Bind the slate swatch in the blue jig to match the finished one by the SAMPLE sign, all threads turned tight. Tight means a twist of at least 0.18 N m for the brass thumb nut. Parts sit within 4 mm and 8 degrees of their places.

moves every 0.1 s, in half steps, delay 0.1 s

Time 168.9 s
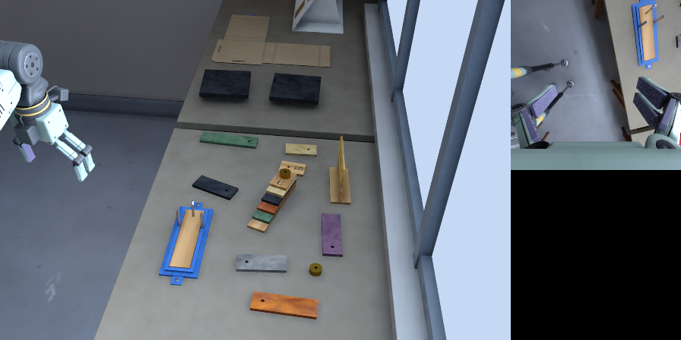C538 R408681480508599512593497464120e375655394

hold
B501502500
B503506500
B506512500
B510518500
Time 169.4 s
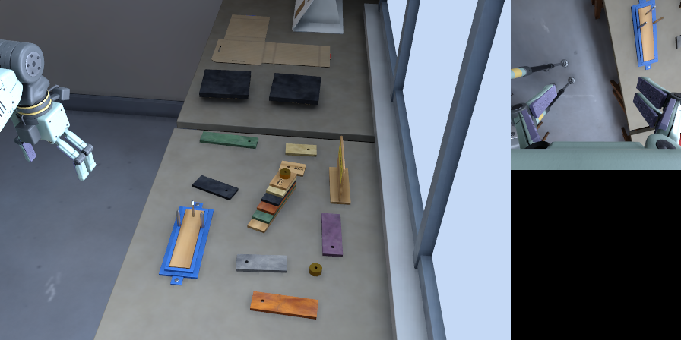C538 R409681481508599512593497464120e376655395

B513524500
B515529500
B517533500
B520537500
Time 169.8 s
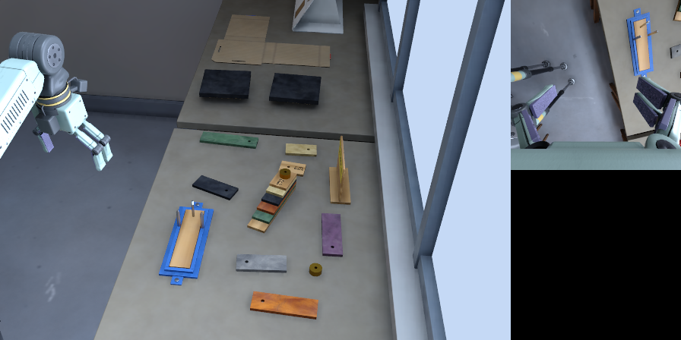C538 R416681490508599512593497464120e382655403

B522540500
B523543500
B523544500
B523545500
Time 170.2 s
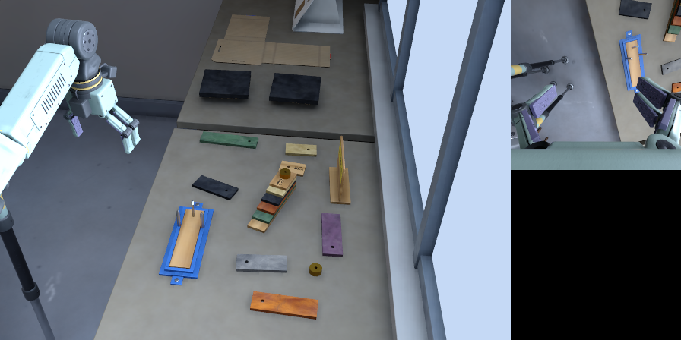C538 R428681505508599512593497464120e394655417

B523544500
B523543500
B522540500
B520538500
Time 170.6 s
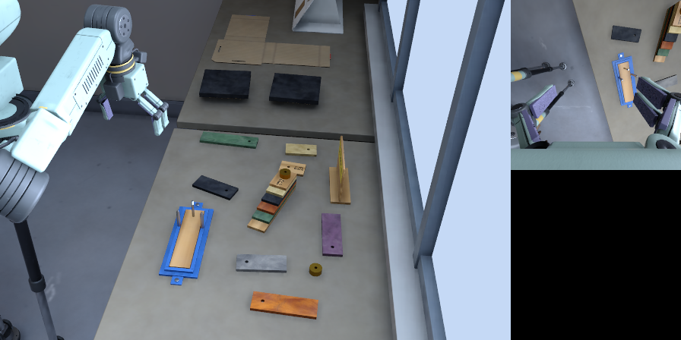C538 R439681520508599512593497464120e406655433

B519535500
B516531500
B514526500
B511521500
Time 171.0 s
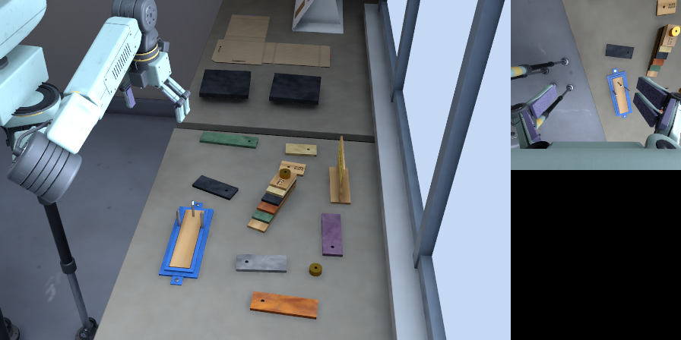C538 R451681534508599512593497464120e417655446

B508515500
B504509500
hold
hold
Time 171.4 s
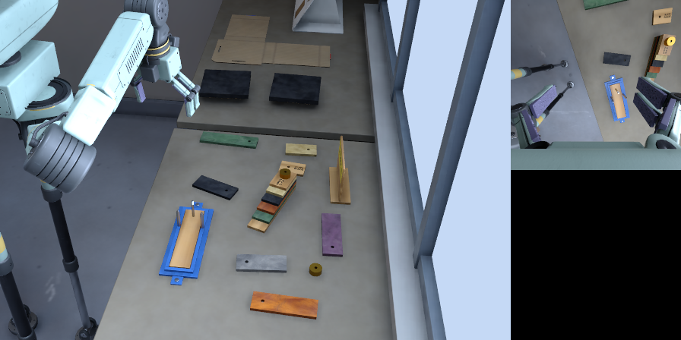C538 R454681539508599512593497464120e421655452

hold
hold
hold
R506508507501506498460
R513518517503514497460
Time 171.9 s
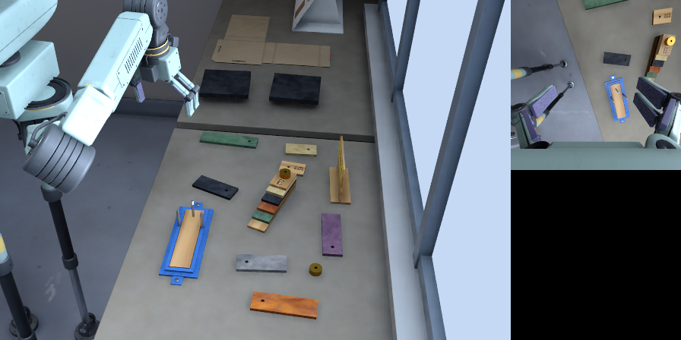C538 R454681538508599512593497464120e421655452

R528534534509528494460
R538546550512542491460e517496510
R550560563517554487460e549520513
R557570572523560485461e565532519
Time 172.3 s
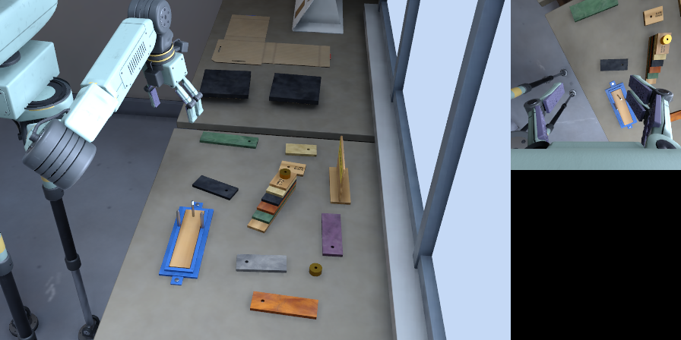C538 R459687545514598515585495447098e422653454

R561576579527562486500e572538522
R560574577530560488500e558518530
R560574577532560487500e565528534
R560576577534560489500e569532539
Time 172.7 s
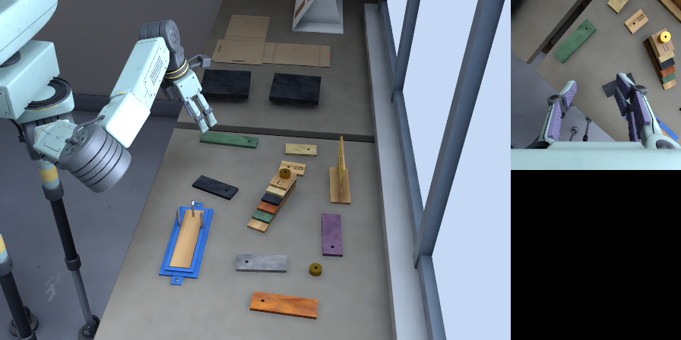C538 R470700558528594520560499420065e436658459

R559576579539558489500e566528544
R561574579541558491500e564524551
R552566569537550492500e561534548
R548560562536542494500e556542547
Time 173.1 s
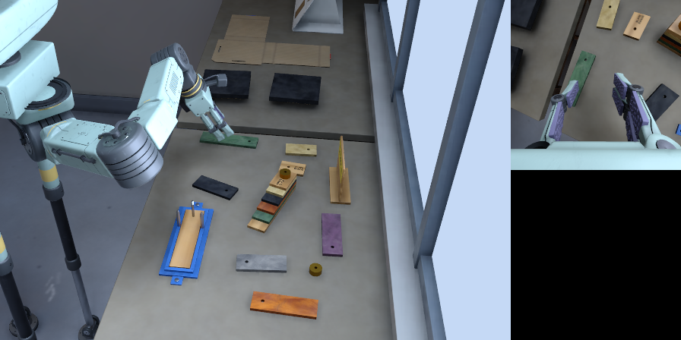C538 R484717575546585527518521404059e450663468

R535542544528530495500e540538533
R522526527518520497500
R509512512
hold
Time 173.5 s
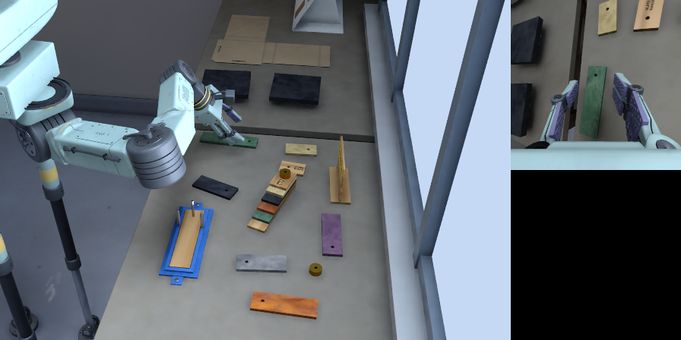C538 R491727584555578531497539408059e459671475

hold
R505500503498500507500
R510500506492500517500
R519498509480500532500
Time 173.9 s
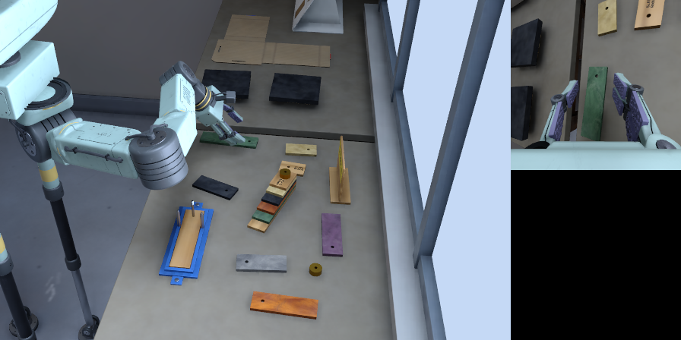C538 R492727585555578530496539408059e459671476

R525500514471500547500
R530512519466500559500
R531528521467500561500
R526542518472500551500
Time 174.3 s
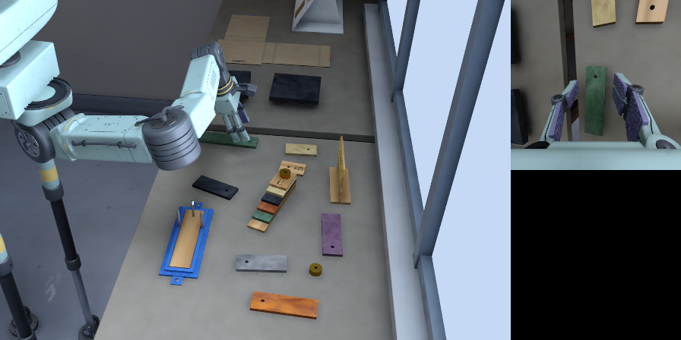C538 R497728587528595515487520403059e466668489

R518548512479500537500
R509540504489500520500
R504528501
hold
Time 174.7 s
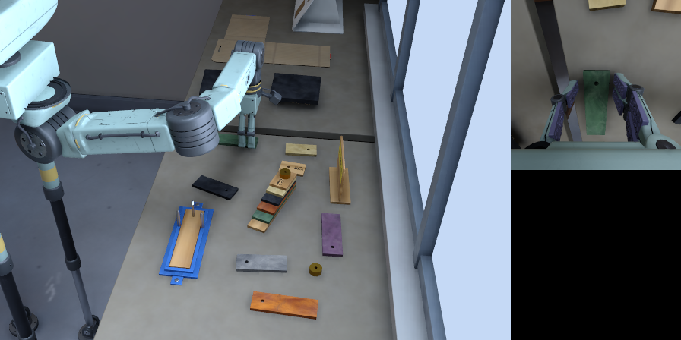C538 R500736590500600500484500401059e473673504

hold
R500500500
hold
R500500500500500500460
R500500500500500500460
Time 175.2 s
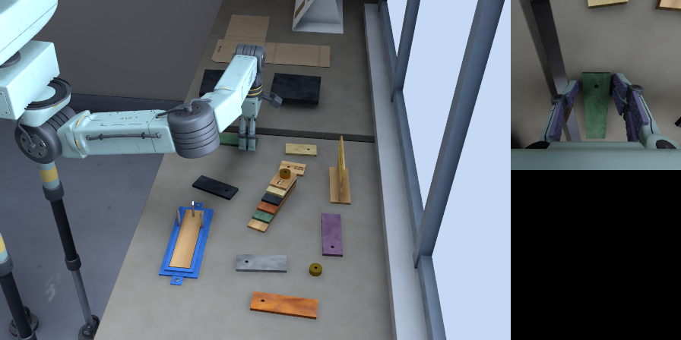C538 R501738590500600500484500401059e473673504

R500500500500500500460
R500500500500500500460
R500500500500500500460
R500500500500500500490
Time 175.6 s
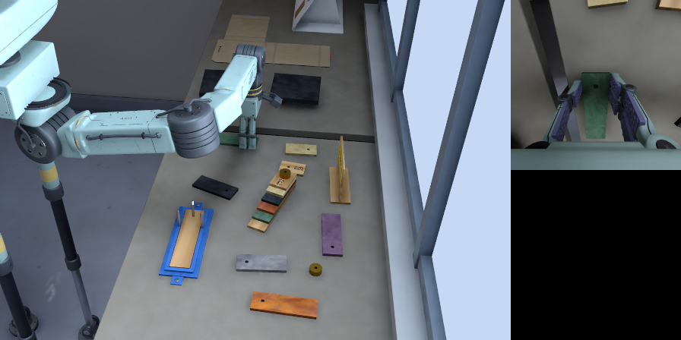C538 R501738590500600500484500401045e473673504

R500500500500500500490
R500496500500500500490
R499490496500498500500
R493478481500488500500
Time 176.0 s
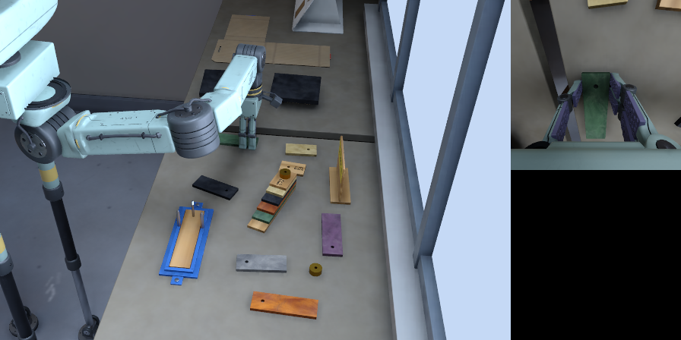C538 R501738590500600500484500401045e473673504

R483468459500476500500
R472460429500460500500
R463456404501446502500e463496409
R456454385499434502500e450502393
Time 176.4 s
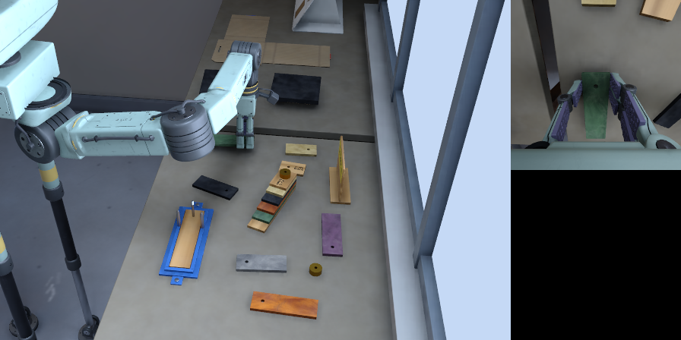C538 R497732582501600500500500400045e470671496

R452454376499428502500
R451456372499426502500
R451458374499428502500
R451466374499426502500e411510402
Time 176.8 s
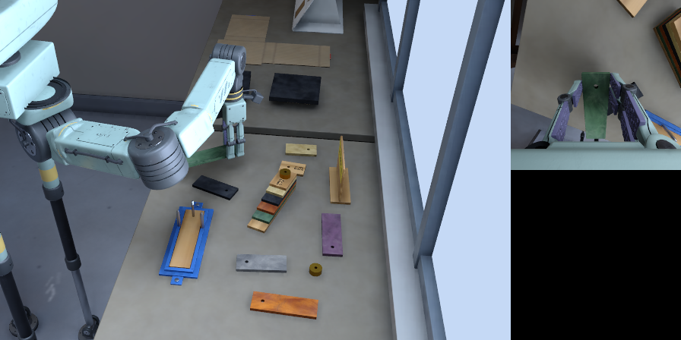C538 R488723558501600501547500412045e457671473

R450472371499424502500e395502404
R450484371499424502500e381492412
R451496374499426502500e375498420
R457508387499434502500e381498437
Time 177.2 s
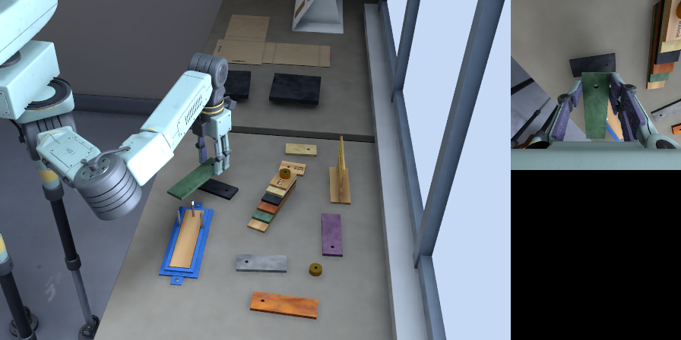C538 R478717532501600501585500447045e436672453

R462512400499442502500e393510448
R472512429498460501500e421504470
R482510455498474501500e444490484
R492506479498488501500e472480497
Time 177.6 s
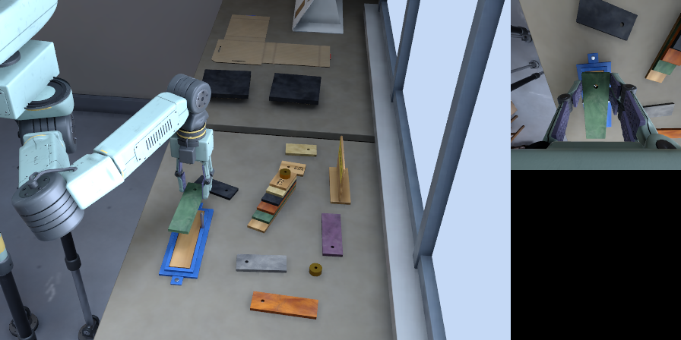C538 R470719512500600501599500485045e414674443

R498504492
hold
R501502502498500501500
R501500502
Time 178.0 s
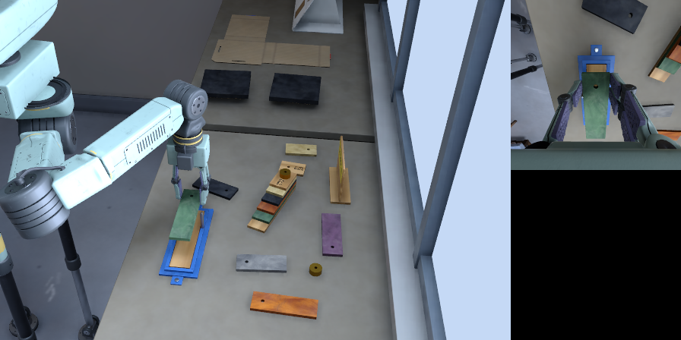C538 R469720510500600500600500490045e410672442

hold
hold
R500502500
R500506500
R500508500
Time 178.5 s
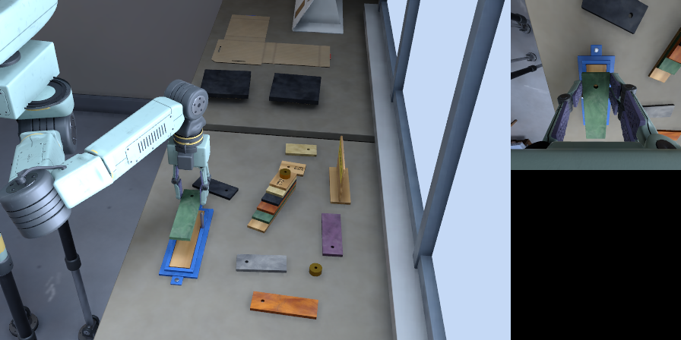C538 R469721510500600500600500490045e410672442

R500510500
R500510500
R500512500
R500512500
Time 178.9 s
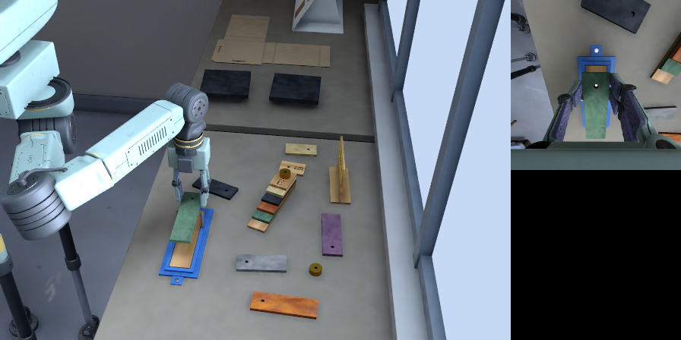C538 R469723510500600500600500490045e411673442

R500512500
R500510500
R500510500
R500512500
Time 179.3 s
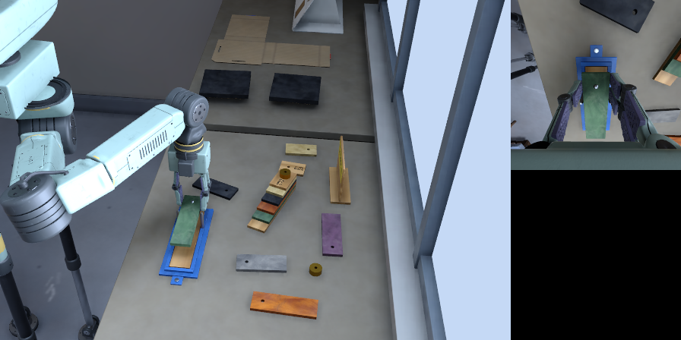C538 R469725510500600500600500490045e411674442

R500512500
R500510500
R500510500
R500512500
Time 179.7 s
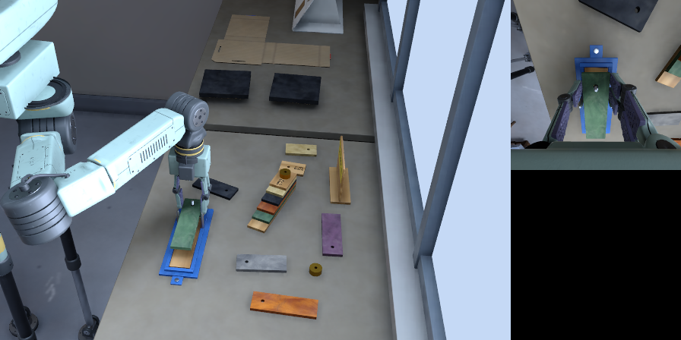C538 R469728510500600500600500490045e411675442

R500512500
R500510500
R500510500
R500512500
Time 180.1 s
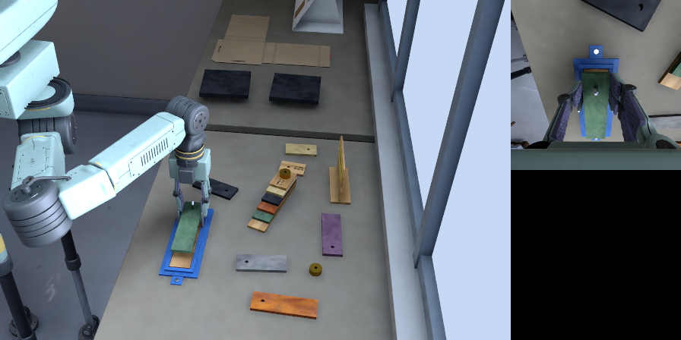C538 R469730510500600500600500490045e411676441

R500512500
R500510500
R500510500
R500510500
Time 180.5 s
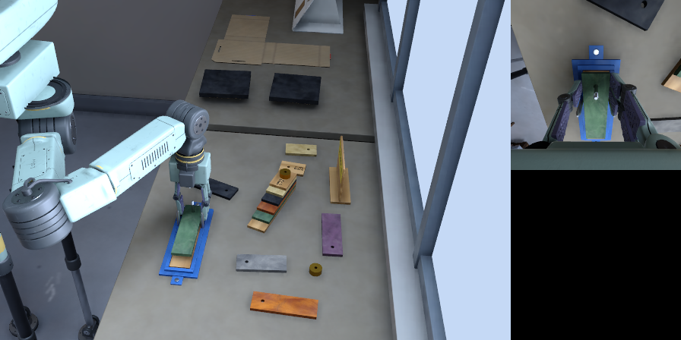C538 R469733510500600500600500490045e411677441

hold
R500502500
hold
hold
R499500498500500500513
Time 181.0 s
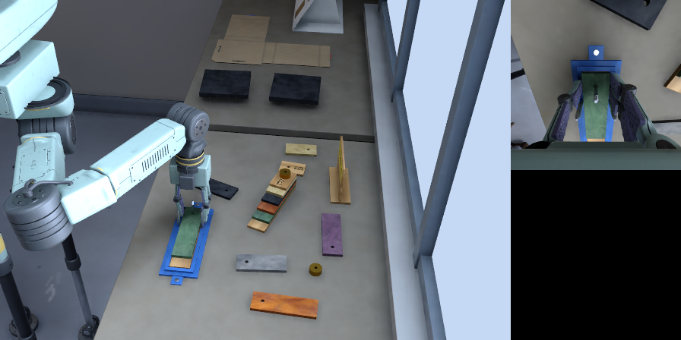C538 R469734510500600500600500490045e411678441

hold
hold
hold
hold
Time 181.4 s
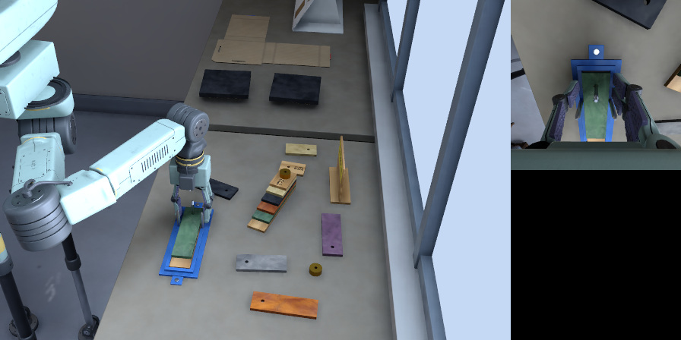C538 R469734510500600500600500490058e411678441

hold
R501496502
R501486502
R500468500
R500448500
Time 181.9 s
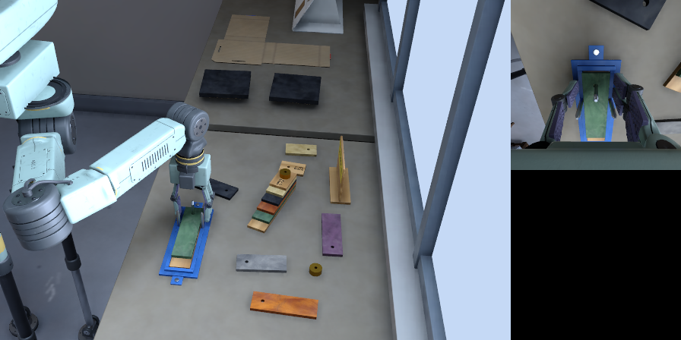C538 R469733510500600500600500490058e411677441

R501440498499502498500
R504444493499506496500
R513460478496518493500
R524478458492534488500
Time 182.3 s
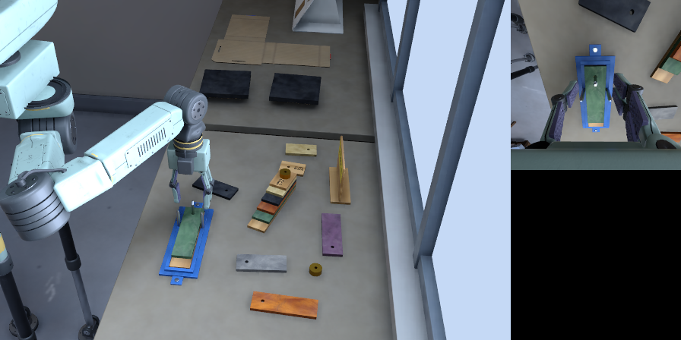C538 R469722509501600500599499489058e410672442

R537492438492552479500
R547500421492566471500
R552500411493574467500
R555502406496576462500
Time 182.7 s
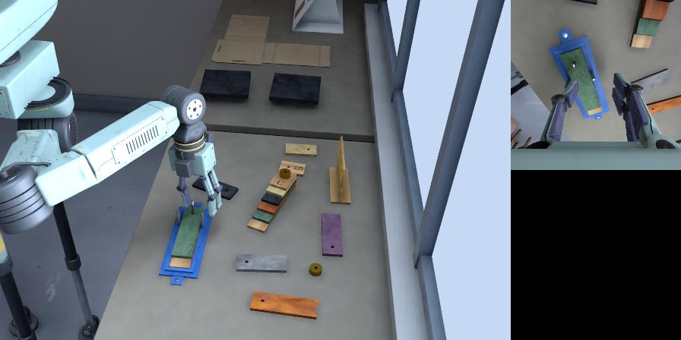C538 R475720500511599494592488463058e402668441

R555502404501576458500
R555502404504576455500
R555502406508572452500
R558506408511570449500e468544488
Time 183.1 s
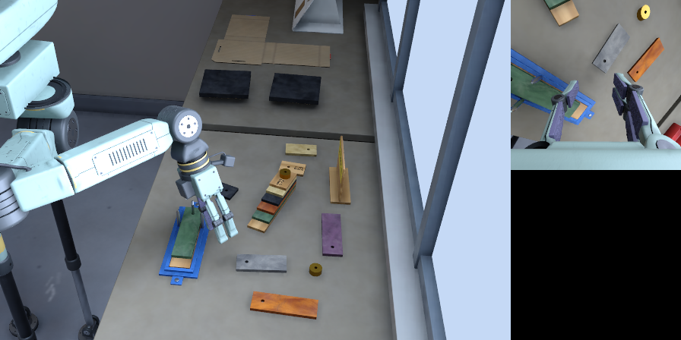C538 R486720481530594481554467422058e393669440

R554514409513566451500e475562486
R548528418516558454500e480570487
R537532438512542461500e485562492
R526528458509528473500e488544495
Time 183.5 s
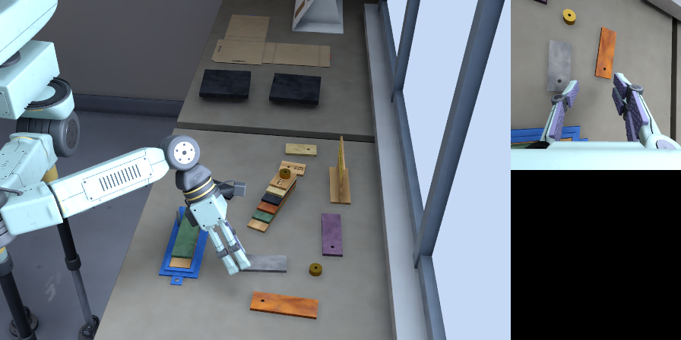C538 R497722462547583469500466406058e388679438

R515518477504516484500e493530496
hold
hold
R501502502500500500500
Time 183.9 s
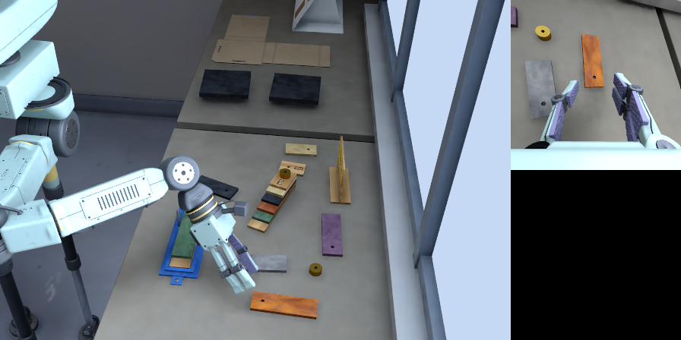C538 R502727454555576465477473407058e386686437

R500502500
hold
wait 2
R499500498
hold
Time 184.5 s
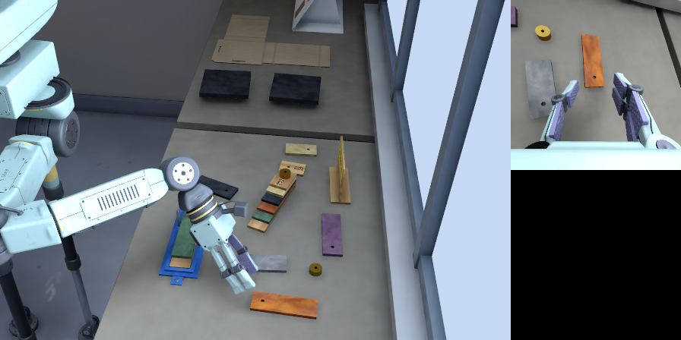C538 R501727454555576465477473407058e386686437

hold
hold
R504500499504500507500
R509498495511500518500
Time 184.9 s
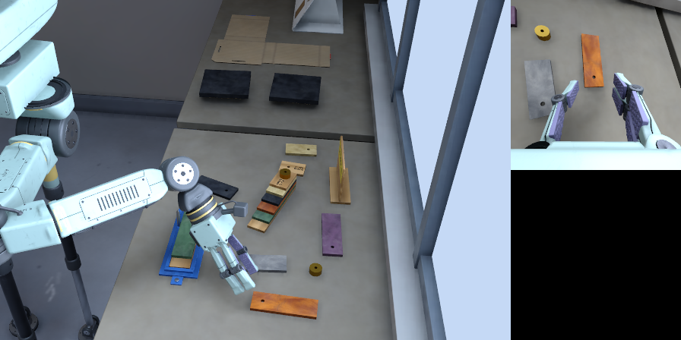C538 R501727454555576465477473407058e386686437

R518498489522500533500
R525502485530500548500
R532512481537500558500
R533528483539500560500
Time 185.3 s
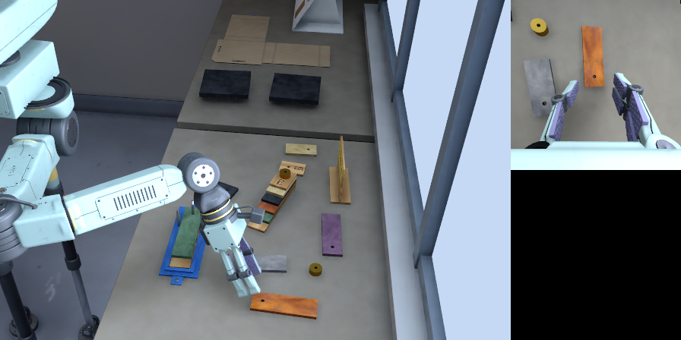C538 R504727452537590476482482403058e397681438

R527542486533500551500
R518550491522500535500
R509540494511500518500
R503526495
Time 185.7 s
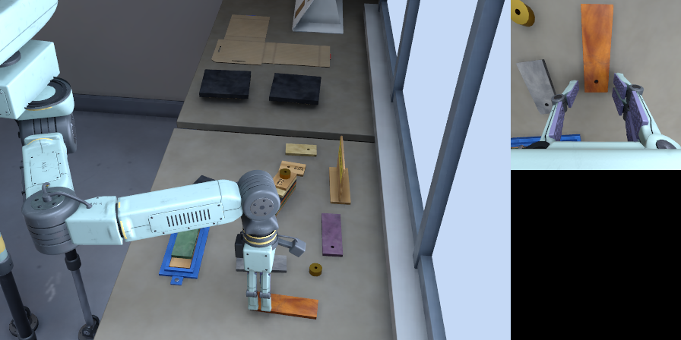C538 R510734449503600498486499401058e419682443

R499512498
hold
hold
hold
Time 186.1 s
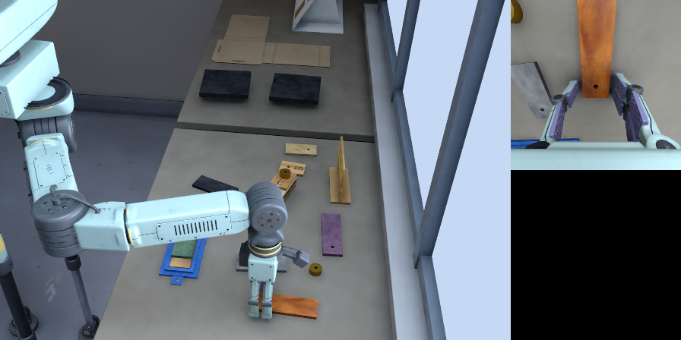C538 R510738449500600500486500401058e420684443

R502500499500502500460
R500500500500502500460
R500500500500500500460
R500500500500500500460
R500500500500500500460
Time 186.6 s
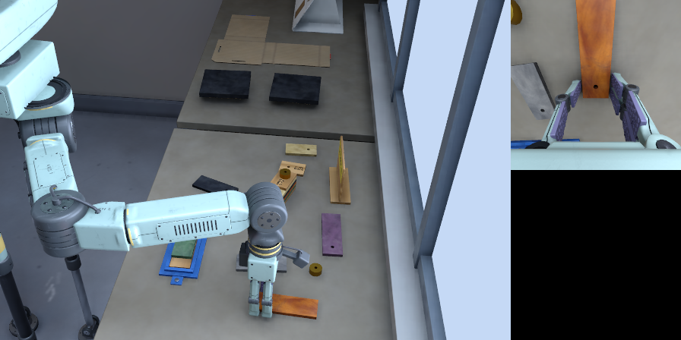C538 R510738449500600500485500401046e420684443

R500500500500500500490
R500500500500500500490
R500500500500500500490
R500498500
R500492500
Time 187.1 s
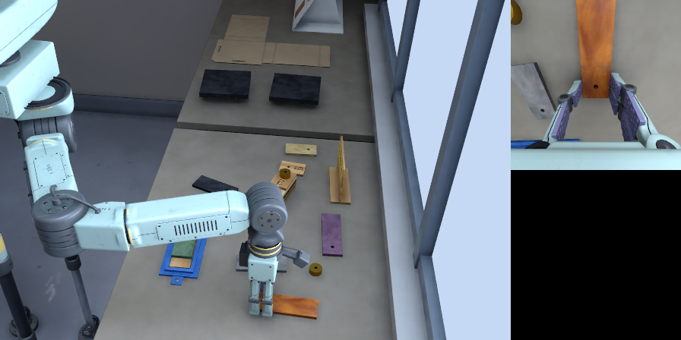C538 R510738449500600500485500401045e420684443

R492484510500508500500
R482474526500518500500
R466464551500534500500
R450456576500554500500
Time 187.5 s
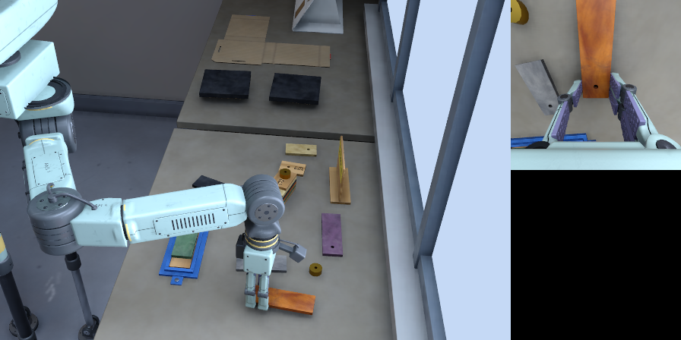C538 R508735452500600500477500403045e419682443

R435454595500568500500
R426454607500576500500e461470494
R421454615502582501500e462462498
R420454615502584501500e470452504
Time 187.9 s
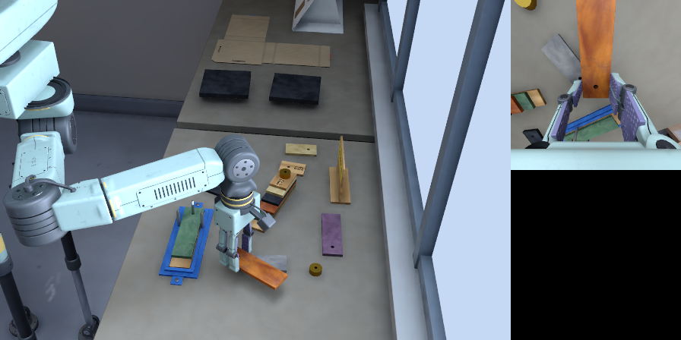C538 R497727469501600499440500420045e411676441

R421460613502582501500
R423472612502580501500
R428486607502576501500
R432500601502572501500e501472510
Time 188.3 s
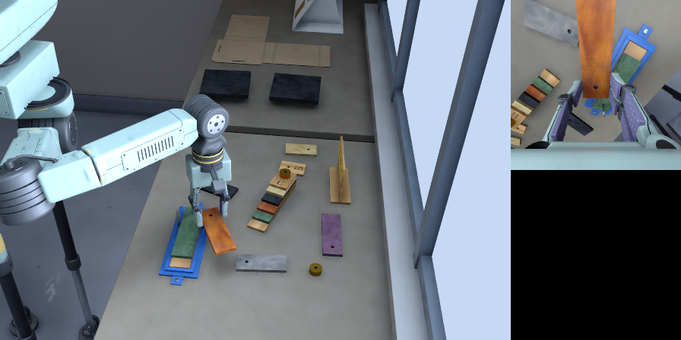C538 R481719492501600499406500466045e405665443

R445508579502556501500e511500503
R465510553502536501500e513506501
R483508528501520502500e509500502
R493506512500510500500
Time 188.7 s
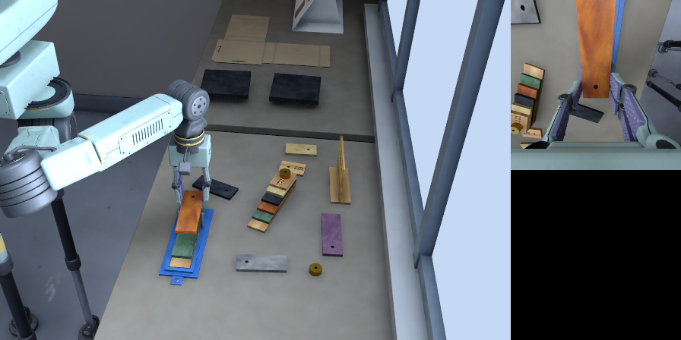C538 R469720509500600500400500507045e406662444

hold
hold
hold
R500502500
R500504500
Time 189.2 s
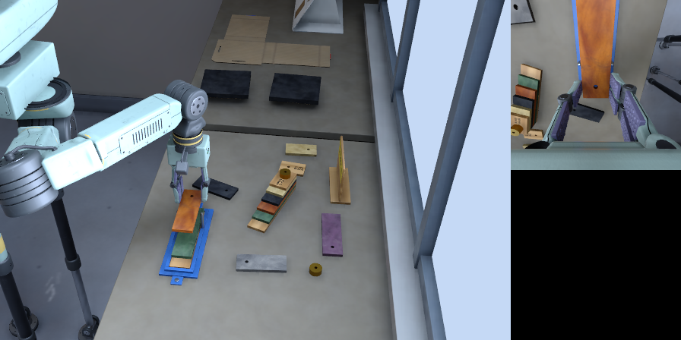C538 R469721510500600500400500510045e406662444

R500508500
R500510500
R500512500
R500512500
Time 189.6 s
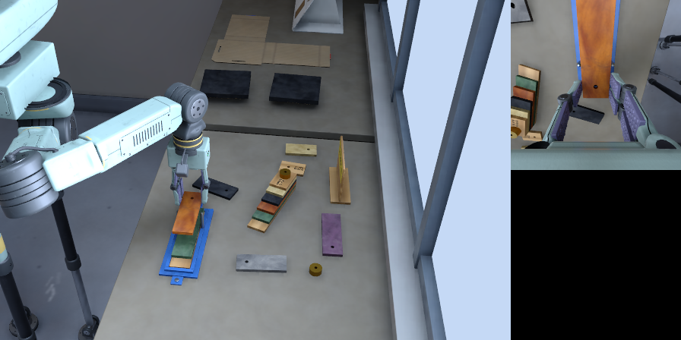C538 R469723510500600500400500510045e406662444

R500512500
R500510500
R500510500
R500512500
